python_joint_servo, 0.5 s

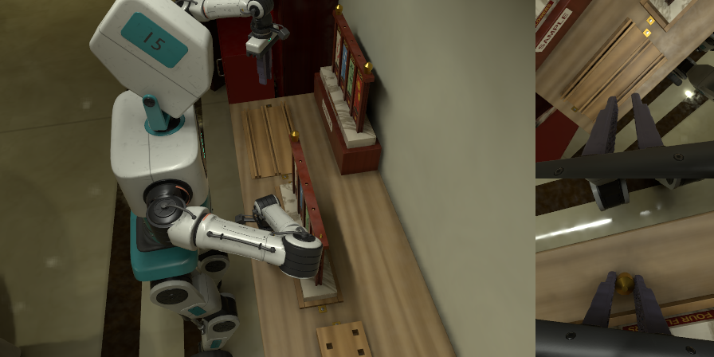R joints 90 32 -127 127 -114 61 -55, 291 -137 778, 0 0 -100, 41 91 0, 27. L joints 128 67 -104 108 -69 106 2, 385 340 1112, 0 1 -100, -65 -76 0, 22. Torso joints 375. Base. Camera 197 -879 2029, 9 65 -76, 98 -20 -6
right.servo_j([1.579, 0.565, -2.221, 2.212, -1.988, 1.063, -0.962])
right.gripper.move(0.027)
left.servo_j([2.236, 1.168, -1.807, 1.892, -1.206, 1.853, 0.036])
left.gripper.move(0.022)
torso.move(0.375)
base.move(0.000, 0.000, 0.000)

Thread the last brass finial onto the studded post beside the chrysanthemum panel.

right.servo_j([1.708, 0.622, -2.163, 2.292, -1.839, 1.116, -1.066])
right.gripper.move(0.000)
